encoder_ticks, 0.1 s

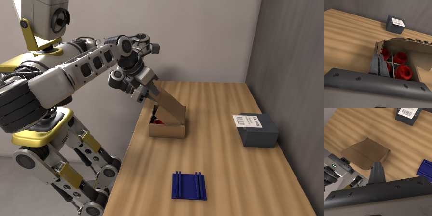R joints 113 48 -92 115 -85 66 26, 459 -95 204, 41 39 -82, 69 -73 0, 0. L joints 94 24 -109 129 -160 97 111, 460 53 91, 90 0 -43, 0 -100 0, 2. Torso joints 347. Base. Camera 564 -751 533, -11 85 -51, 99 12 -2
3332,2598,1002,3354,1085,2798,2347,0,3113,2317,809,3517,233,3154,3315,2,347,0,0,2048

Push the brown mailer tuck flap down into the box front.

3323,2551,1032,3306,1153,2811,2241,0,3113,2320,811,3519,238,3149,3313,0,347,0,0,2048
